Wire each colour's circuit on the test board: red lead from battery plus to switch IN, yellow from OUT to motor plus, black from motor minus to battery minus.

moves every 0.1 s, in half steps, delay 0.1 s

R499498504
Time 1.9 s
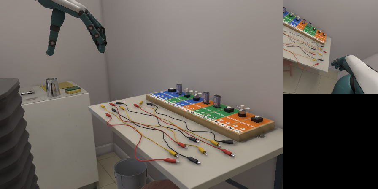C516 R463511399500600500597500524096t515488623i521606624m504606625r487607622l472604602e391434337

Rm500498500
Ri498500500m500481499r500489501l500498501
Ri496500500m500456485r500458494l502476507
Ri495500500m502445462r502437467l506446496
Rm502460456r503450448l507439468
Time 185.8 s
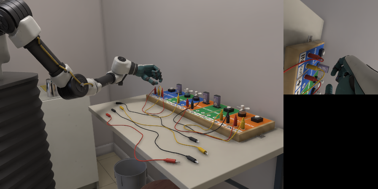C516 R525573551573548451557496582011t518529607i518566608m506544575r490540566l479539560e430557490

B485486437
R496494497 B484485430
B482484423
B482483421
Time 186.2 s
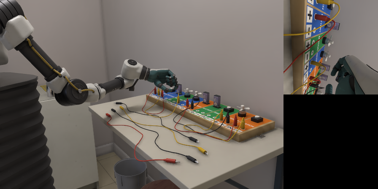C516 R539573501561548436574496567011t518529607i518566608m506544575r490540566l479539560e433557467

B481482420
B482483424
B483484429
B485486437
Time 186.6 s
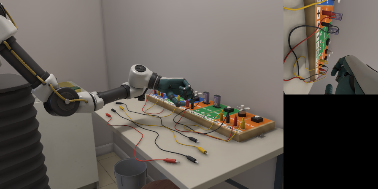C516 R542573451546548425587496550011t518529607i518566608m506544575r490540566l479539560e431557439

B488489447
B491492459
B494494473
B497497487
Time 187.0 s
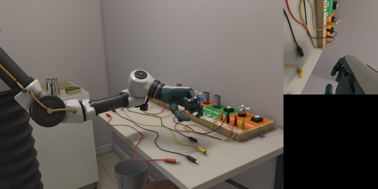C516 R539572427538548421591495541011t518529607i518566608m506544575r490540566l479539560e427557425

hold
hold
hold
hold
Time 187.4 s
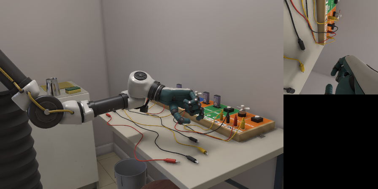C516 R539573426537548420591496540011t518529607i518566608m506544575r490540566l479539560e427557424

hold
hold
hold
hold
